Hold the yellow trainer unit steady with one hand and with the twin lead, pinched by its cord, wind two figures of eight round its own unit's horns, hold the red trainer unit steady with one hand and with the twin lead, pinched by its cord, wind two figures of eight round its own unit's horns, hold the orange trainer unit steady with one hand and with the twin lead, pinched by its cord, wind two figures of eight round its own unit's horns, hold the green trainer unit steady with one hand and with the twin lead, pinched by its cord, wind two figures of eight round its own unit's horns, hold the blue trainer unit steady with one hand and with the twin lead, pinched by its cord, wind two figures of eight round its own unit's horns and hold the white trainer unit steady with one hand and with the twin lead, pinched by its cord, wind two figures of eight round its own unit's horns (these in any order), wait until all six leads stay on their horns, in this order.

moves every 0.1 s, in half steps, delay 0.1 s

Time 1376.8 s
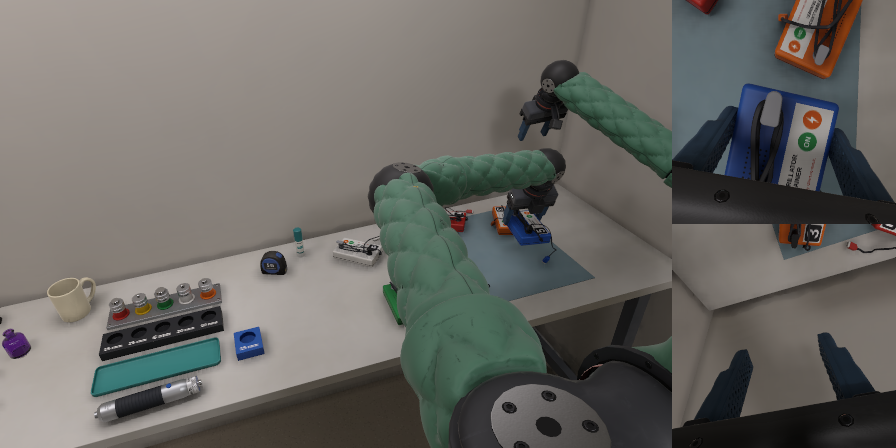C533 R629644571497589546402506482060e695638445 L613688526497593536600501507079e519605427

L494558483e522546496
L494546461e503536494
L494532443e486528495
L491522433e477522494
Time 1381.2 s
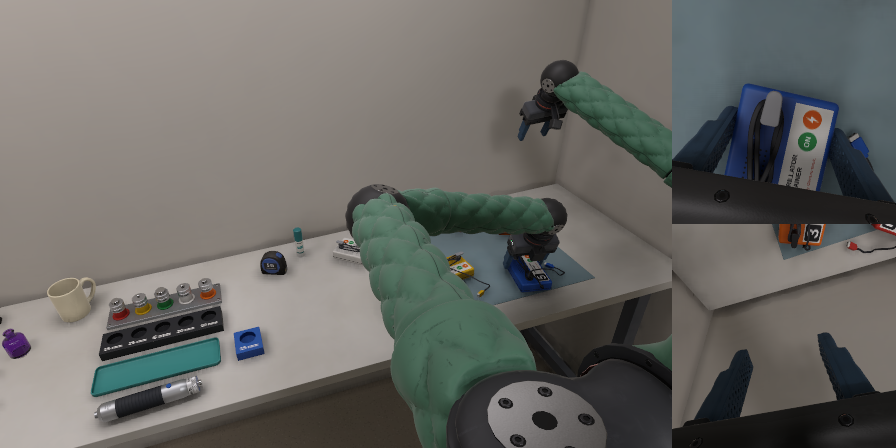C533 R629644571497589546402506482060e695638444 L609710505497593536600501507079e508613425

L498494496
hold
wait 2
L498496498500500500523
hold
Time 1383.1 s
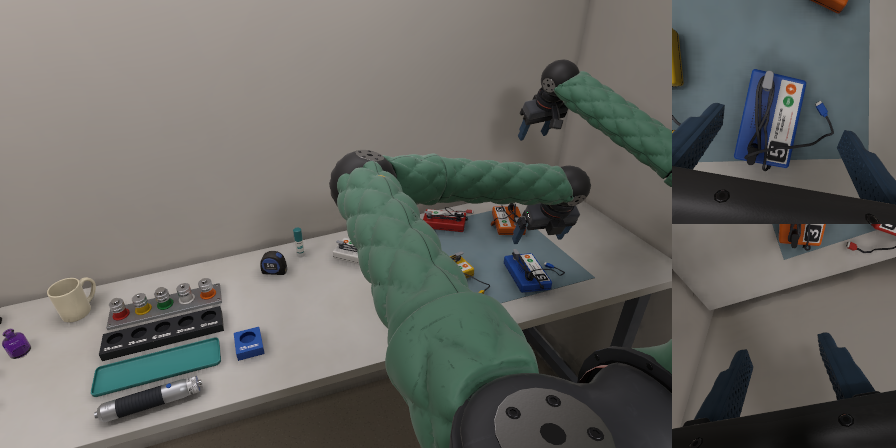C533 R629644571497589546402506482060e695638445 L613683497497591541600500507102e502597425

hold
hold
L500494496
L500492496
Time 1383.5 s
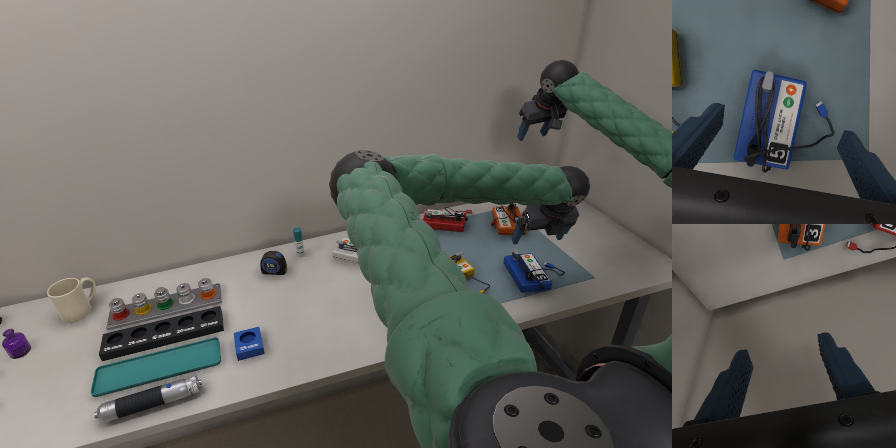C533 R628644571497589546402506482060e695638445 L612683497497591540600500507102e502597425

hold
hold
hold
L520510502498486500470
L544522506496472500460
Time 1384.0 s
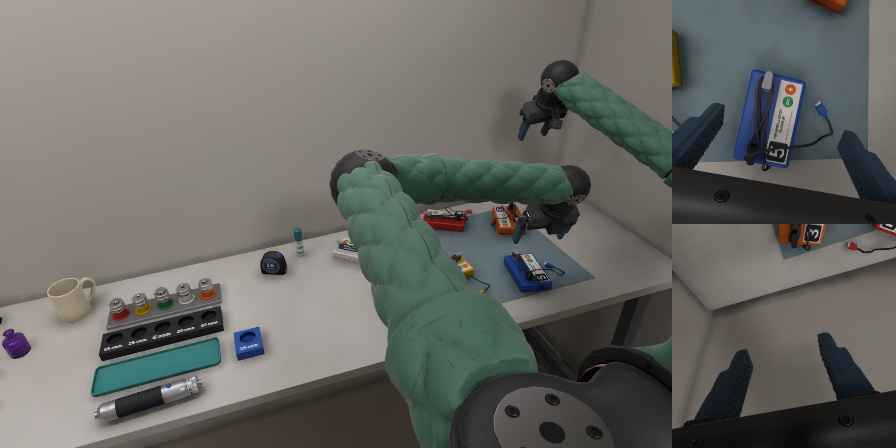C533 R629644571497589546402506482060e695638445 L613682497497591540600500507102e502597425

L558528506496468500460
R500496498 L556528506498468500460
L548532505500470500464
R496494496 L542536504500472500482
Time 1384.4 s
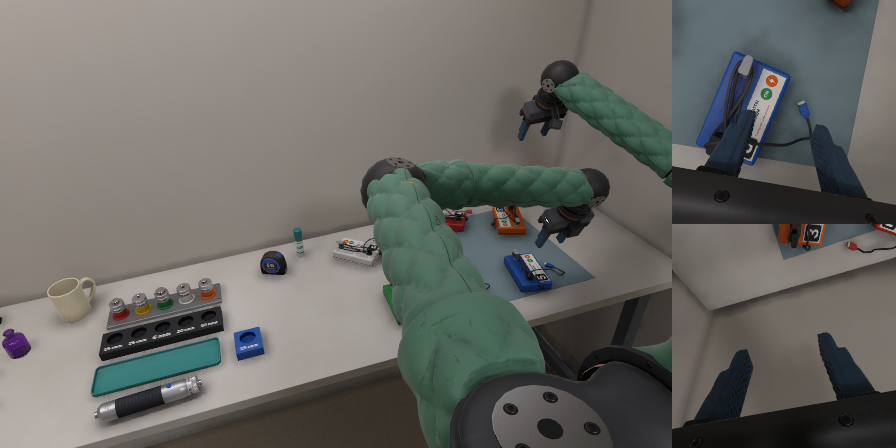C533 R629644571497589546402506482060e695638445 L623688499489593536596500528040e518603427

L532544503500476500500e577548498
L528552501500480498500e569550495
L524556500500486498500e565550495
L520552500500488500500
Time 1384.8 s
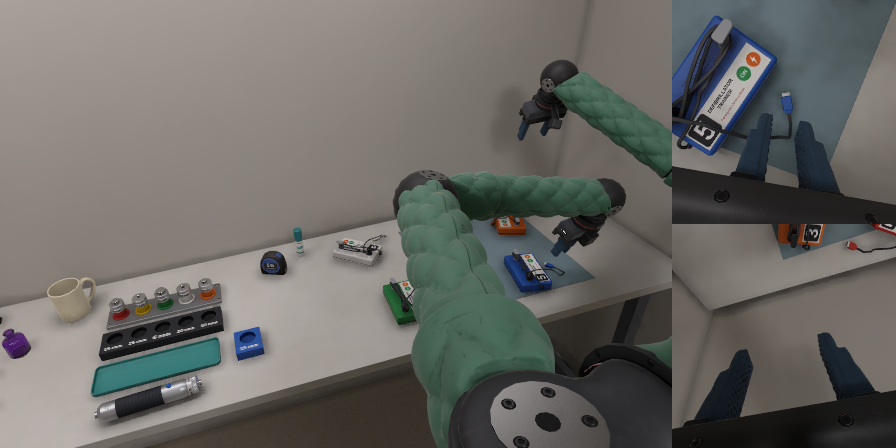C533 R628644571497589546402506482060e695638445 L631698500483593533589500545022e531610427

L512544499
L504538498502496500500
L498532498
L498522496
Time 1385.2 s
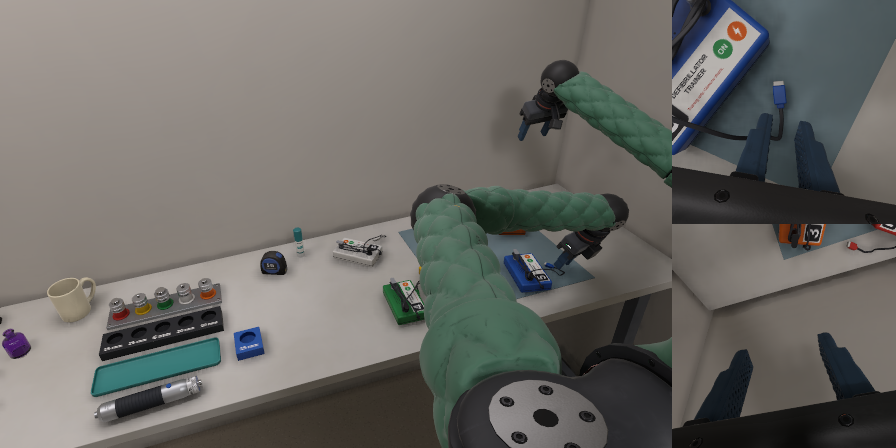C533 R629644571497589546402506482060e695638445 L634709500481593532586501550022e537617426

L498510498
hold
hold
L498496496500500500478
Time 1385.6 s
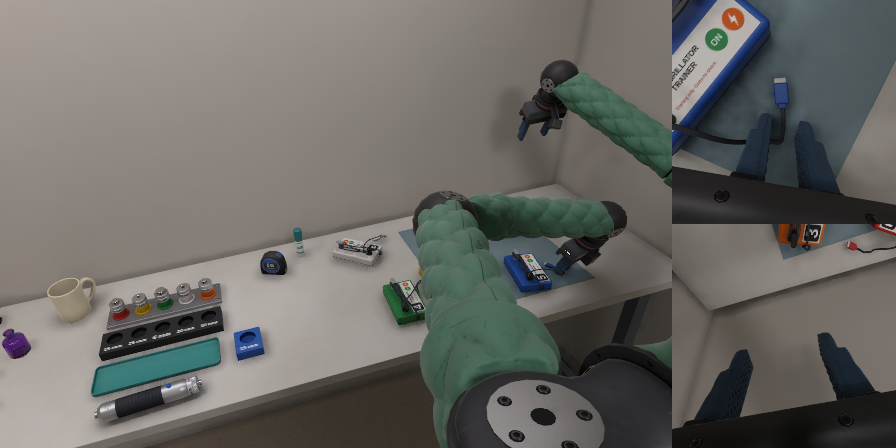C533 R628644571497589546402506482060e695638445 L634713500481593532586500551022e538619425

hold
hold
hold
hold
hold
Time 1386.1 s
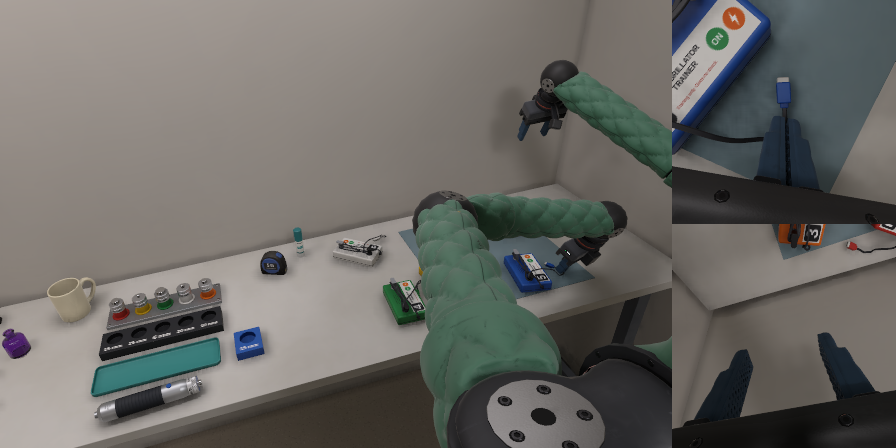C533 R628644571497589546402506482060e694638445 L634712500481593532586500551001e538619425

hold
hold
L498498500
hold
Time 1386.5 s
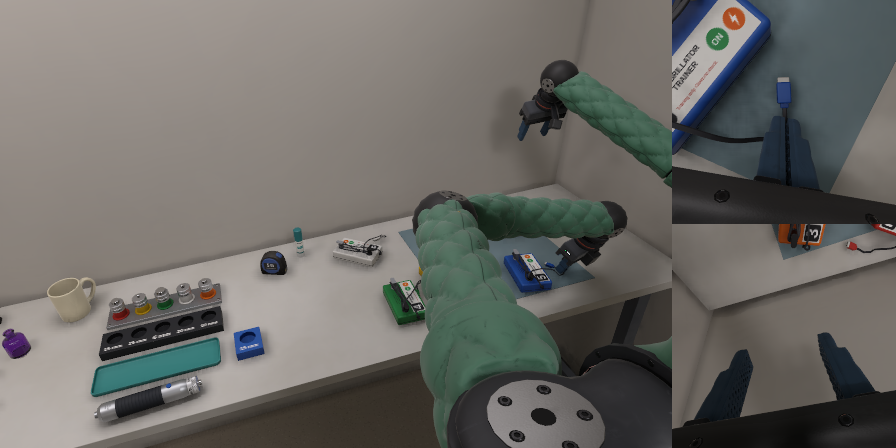C533 R628644571497589546402506482060e694638445 L634712500481593532586500551001e538619425

hold
hold
L492492517500504500500
L484486537500508500500
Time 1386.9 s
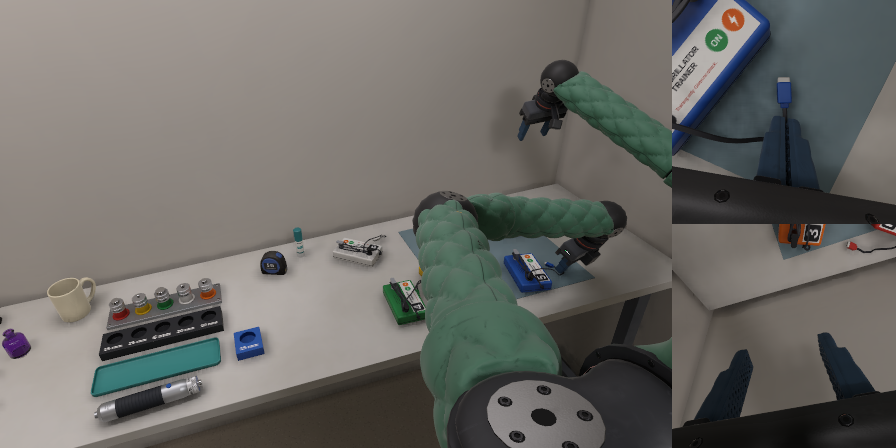C533 R628644571497589546402506482060e694638445 L634712501481593532586500550001e538620425

L477486544500512500500
L476488542500514500500
L474492538502514500500e506506497
L472496535502516498500e504508498
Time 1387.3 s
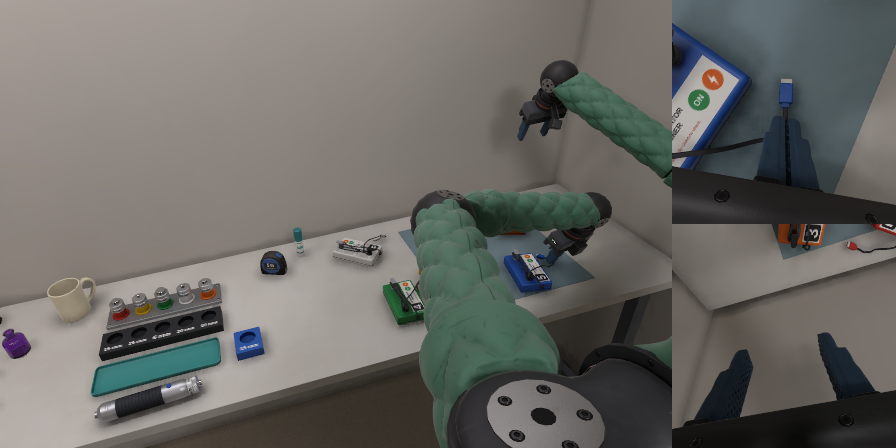C533 R628644571497589546402506482060e694638445 L630711510484593533591501542001e537619425

L477502528500518498500
L482506520500516500500
L491504509500510500500
L496498502
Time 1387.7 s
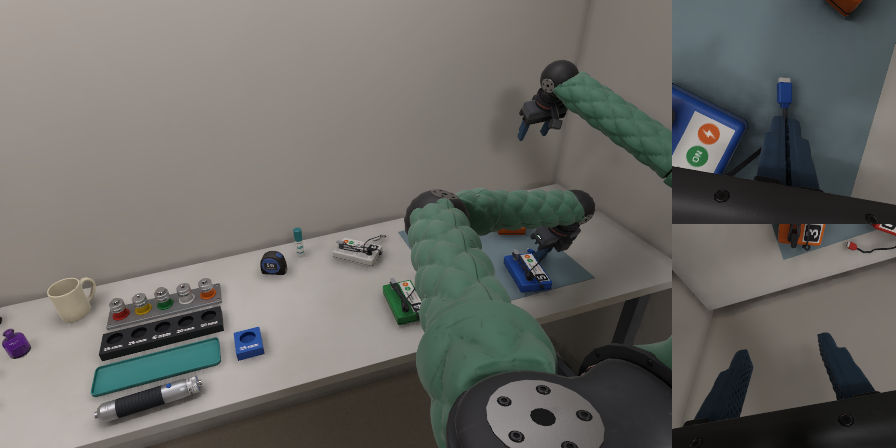C533 R628644571497589546402506482060e695638445 L626712516488593535594500533001e535619426

hold
hold
hold
hold
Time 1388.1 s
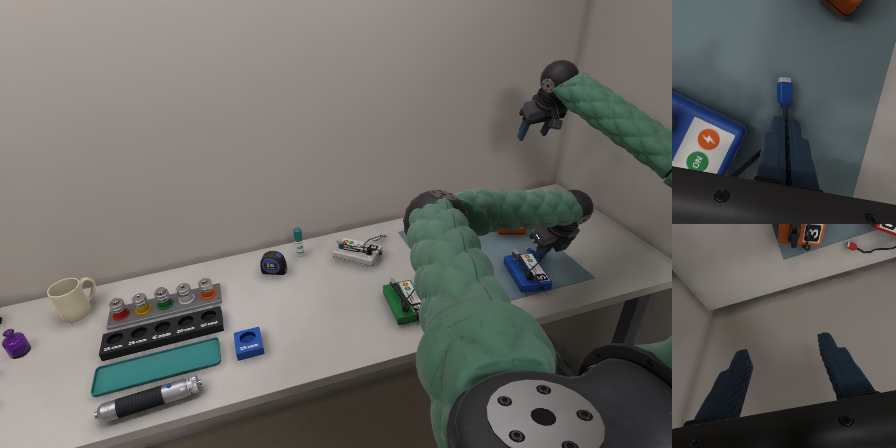C533 R628644571497589546402506482060e695638445 L625712517488593535595500531001e534619426

hold
L500498498500500500517
L502494500
L502478500
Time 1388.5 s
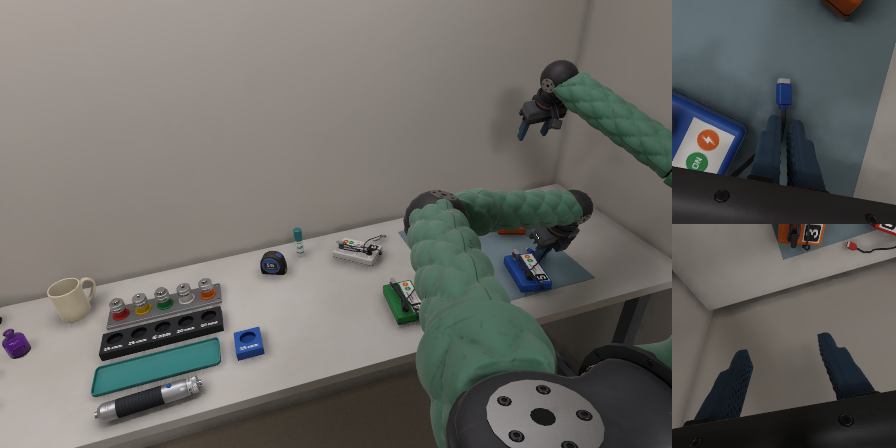C533 R628644571497589546402506482060e695638445 L625712517488593535595500531007e534619426

L498456500502500500504
L492434495502502500500
R498494496 L487420487502506500511e483464506
L480414476502510500500e467456507
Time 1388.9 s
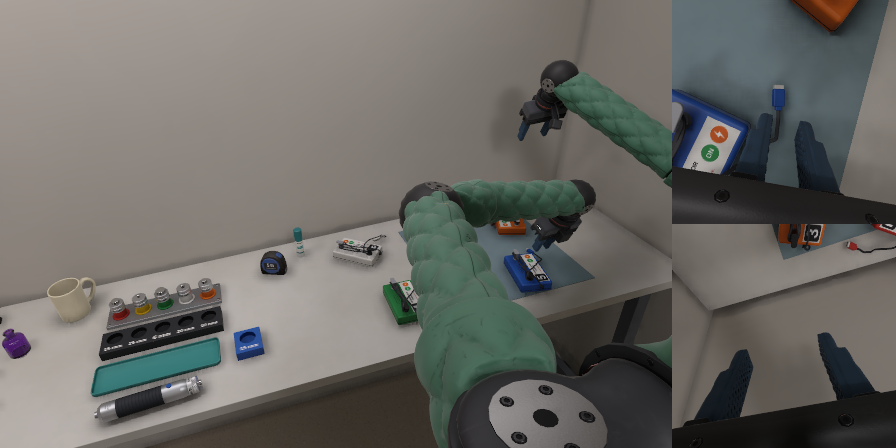C533 R629644571497589546402506482060e695638445 L625705517488593536595500531022e532615426

L475416465502512500518e455458503
L462426454502516500500e436462499
L456440443502520500519
L450450435504524500500
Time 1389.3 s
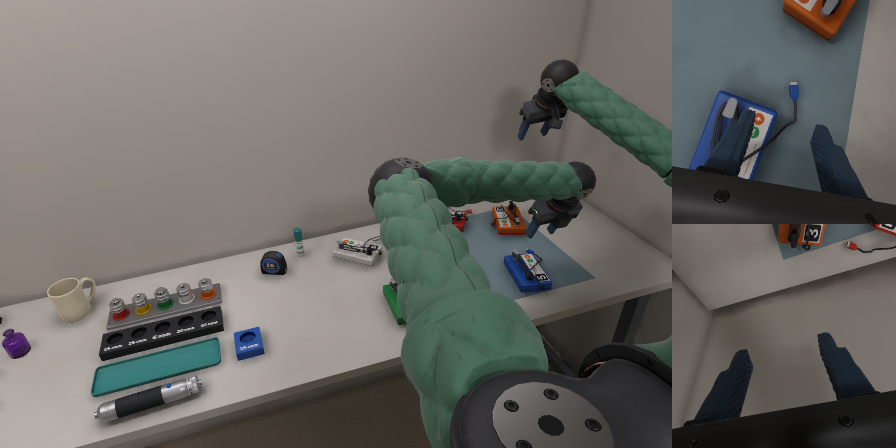C533 R629644571497589546402506482060e695638445 L619687509492592539598500520061e519603427

L454456439504522500500
L468472459502516502500
L490488483
R502498498
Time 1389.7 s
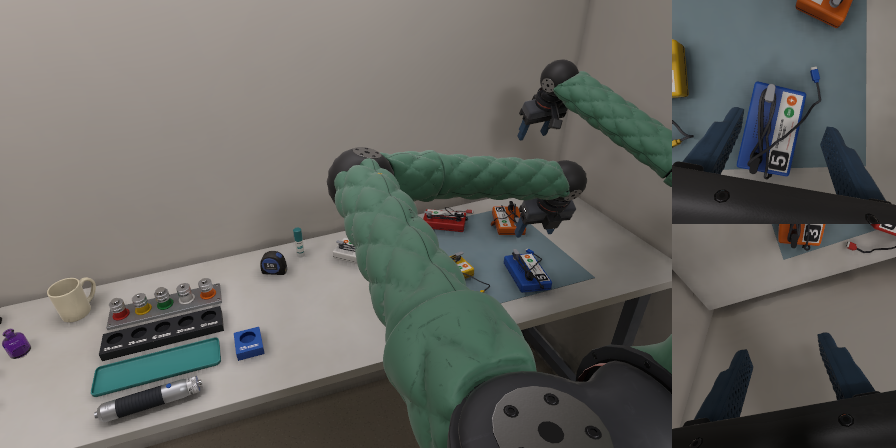C533 R628644571497589546402506482060e695638444 L611680500497591542600500508070e502595425

R502498498
R498496498502502500500
hold
R496494496500500500500
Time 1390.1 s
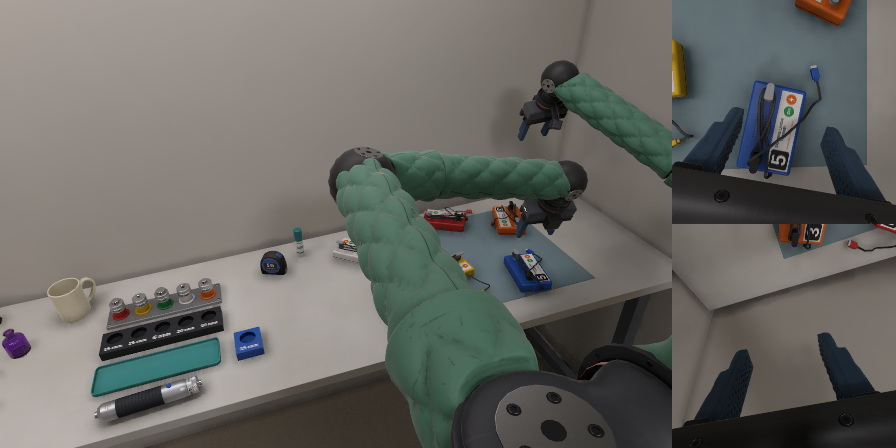C533 R629644571497588547402506483060e695638444 L611680500496591542600501507070e502595425

L498496496
hold
hold
hold
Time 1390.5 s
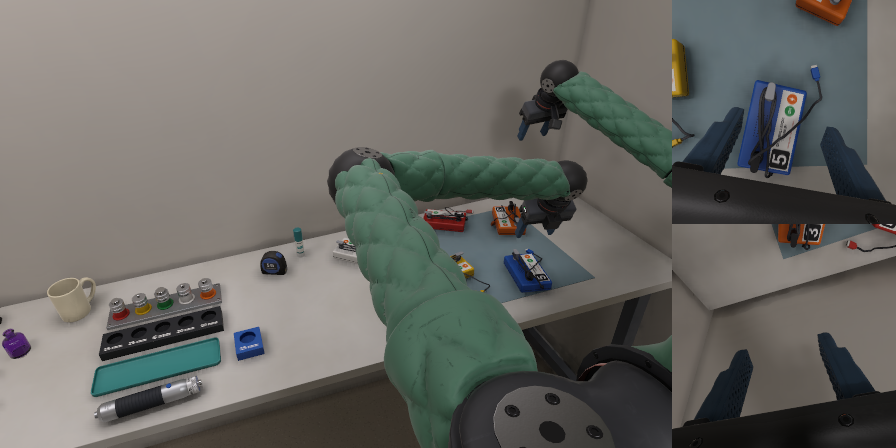C533 R628644571497588547402506483060e695638444 L611680499497591542600501507070e502595425

L455488491502500498504
L411478485502498496509e422492480
L385472482503498494500e402488472
R494494495 L391472481502500496512
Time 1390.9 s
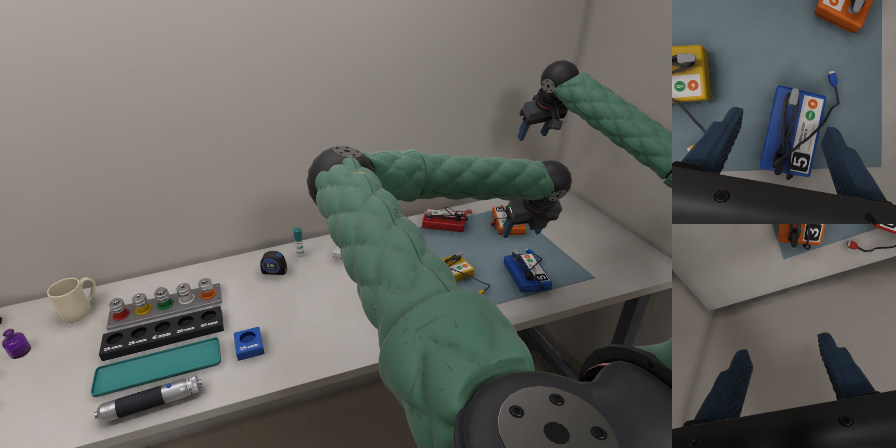C533 R629644571497588547402505483060e695638445 L600678498498590543600499508080e493593423

R498494496 L393472483502500496500
L397476481502500496504
L397476483502500496500
L397476483502500496505e422490456
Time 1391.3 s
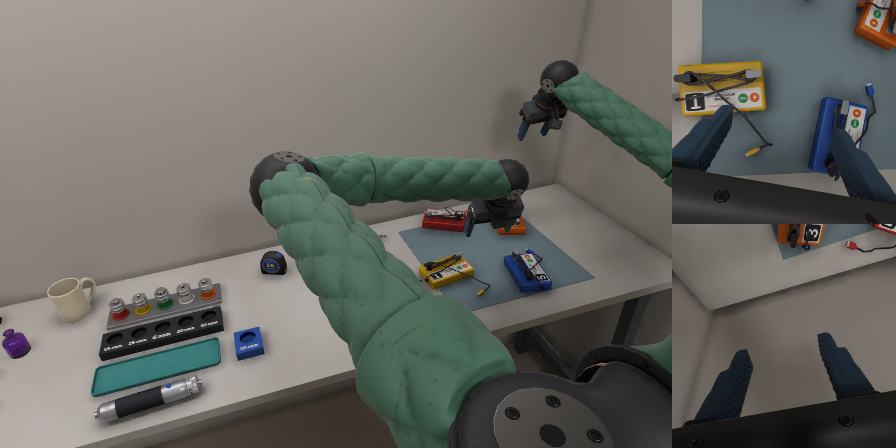C533 R628644571497588547402506483060e695638444 L577673495501590545600496507088e471590414

L395476483502498496500
L399474482
L411478483502500498500
L429482487502500498500
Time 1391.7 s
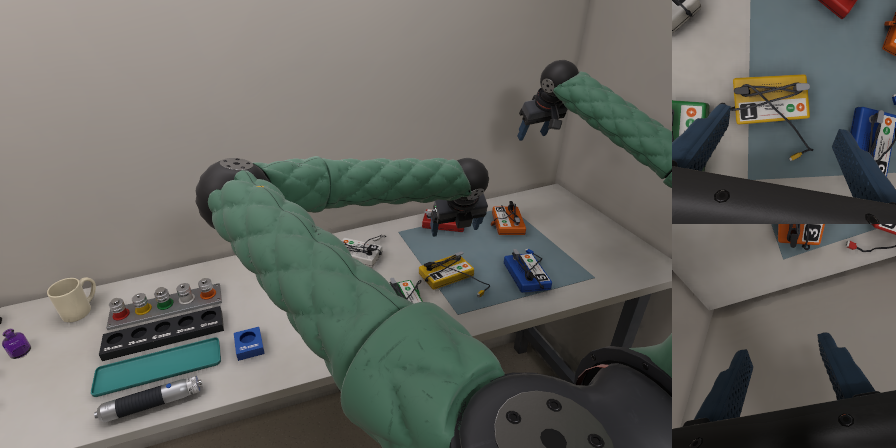C533 R628644571497588547402506483060e695638444 L556668492502589546599493508093e453587403

L463490492500500498500
L484494496500500500503
L498498498500500500500
R500496498 L500498498
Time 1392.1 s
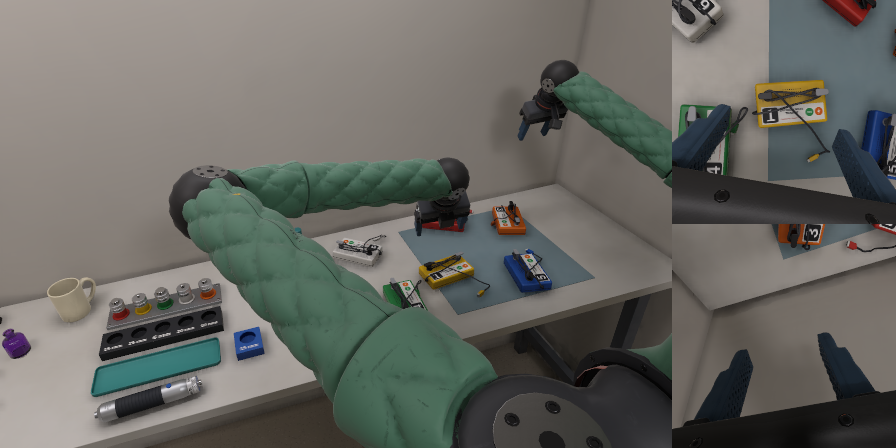C533 R629644571497588547402506483060e695638444 L549667491503588547599492508093e445586397

hold
hold
hold
R498496496
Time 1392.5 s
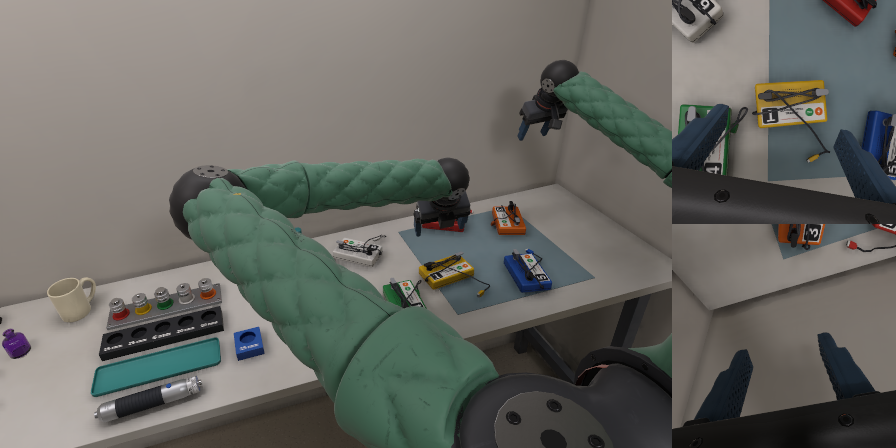C533 R628644571497588547402506483060e695638444 L549667491503588547599492508096e444586397

hold
hold
hold
L465488470500498500500
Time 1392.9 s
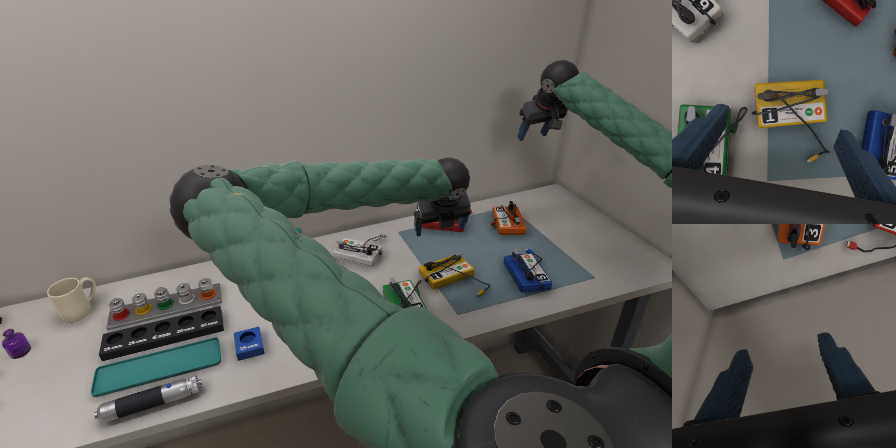C533 R629644571497588547402506483060e695638444 L549667491503588547599492508096e445586397

L431480445500494502500
L415476431502494504500e440484442
R496492496 L417478429502494504500
L418480433500494504500
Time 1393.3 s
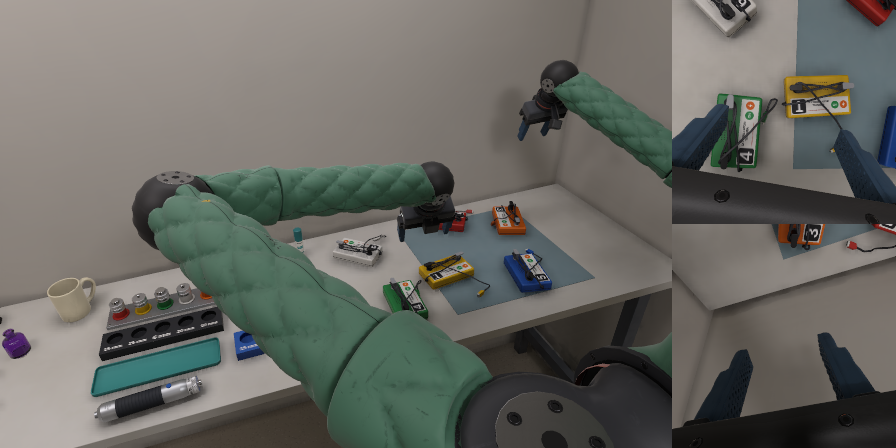C533 R628644571497588547402506483060e695638444 L536663481500588547599494511096e435583388

R500500498 L418480433500494504500
L420480436500494502500
L420480436500494502500e451494429
R498494498 L414478433500494504500e448494420
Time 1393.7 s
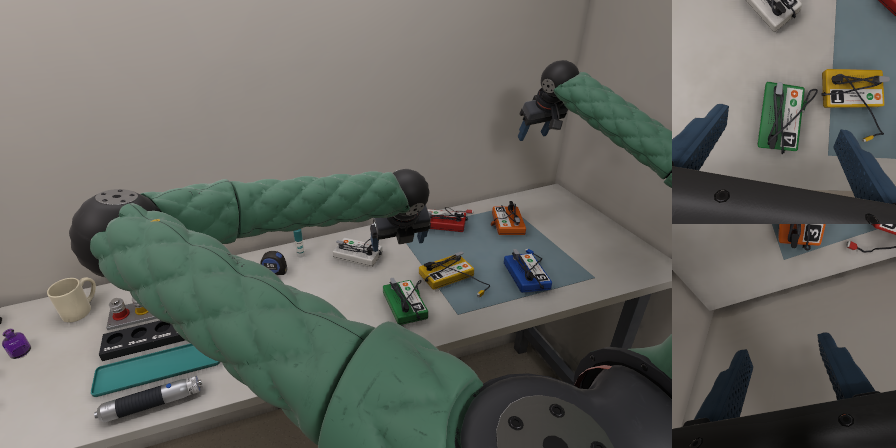C533 R629644571497588547402505483060e695638444 L519660468497588548599496515096e422581373

L417476431502494504500e450494417
L417480429502494504500e453498413
L417480431500494504500e457500411
L420478436500494502500e465500414
